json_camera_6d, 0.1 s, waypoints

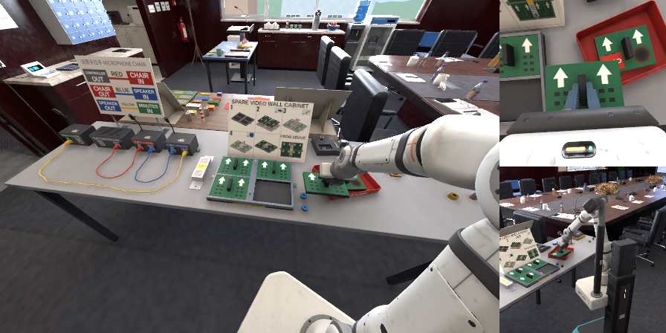R 307 51 667, 7 32 95, 99 9 -10, 14. Base. Camera 1428, 0 -70 -71
{"arm": {"position": [0.307, 0.051, 0.667], "rotation": [0.117, -0.944, 0.307, 0.991, 0.089, -0.104], "gripper": 0.014}, "base": [0.000, 0.000, 0.000]}

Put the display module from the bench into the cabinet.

{"arm": {"position": [0.228, 0.048, 0.668], "rotation": [0.114, -0.951, 0.288, 0.991, 0.088, -0.100], "gripper": 0.000}, "base": [-0.001, 0.000, 0.001]}
